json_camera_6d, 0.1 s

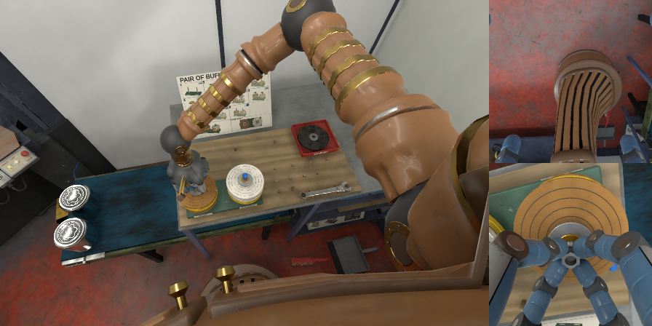R -183 79 887, 0 50 87, -69 -63 36, 15, tips 0 -17 178, 17 -1 177, 0 18 177, -17 0 177. L -616 595 383, 0 50 87, -79 -53 30, 195, tips 0 110 179, 110 0 179, 0 -110 179, -110 0 179. Base. Head -17 60. Camera 988, 0 -50 -87
{"right": {"position": [-0.183, 0.079, 0.887], "rotation": [-0.727, 0.595, -0.342, -0.686, -0.630, 0.364], "gripper": 0.015, "thumb": [0.000, -0.017, 0.178], "index": [0.017, -0.001, 0.177], "middle": [0.000, 0.018, 0.177], "ring": [-0.017, 0.000, 0.177]}, "left": {"position": [-0.616, 0.595, 0.383], "rotation": [-0.612, 0.686, -0.394, -0.791, -0.532, 0.303], "gripper": 0.195, "thumb": [0.000, 0.110, 0.179], "index": [0.110, 0.000, 0.179], "middle": [0.000, -0.110, 0.179], "ring": [-0.110, 0.000, 0.179]}, "base": [0.000, 0.000, 0.000], "head": [-0.298, 1.050]}

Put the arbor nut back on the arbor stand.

{"right": {"position": [-0.183, 0.081, 0.891], "rotation": [-0.727, 0.595, -0.342, -0.687, -0.630, 0.363], "gripper": 0.000, "thumb": [0.000, -0.009, 0.173], "index": [0.006, 0.000, 0.171], "middle": [0.000, 0.007, 0.172], "ring": [-0.007, -0.003, 0.172]}, "left": {"position": [-0.616, 0.595, 0.383], "rotation": [-0.612, 0.686, -0.394, -0.791, -0.532, 0.303], "gripper": 0.195, "thumb": [0.000, 0.110, 0.179], "index": [0.110, 0.000, 0.179], "middle": [0.000, -0.110, 0.179], "ring": [-0.110, 0.000, 0.179]}, "base": [0.000, 0.000, 0.000], "head": [-0.298, 1.050]}
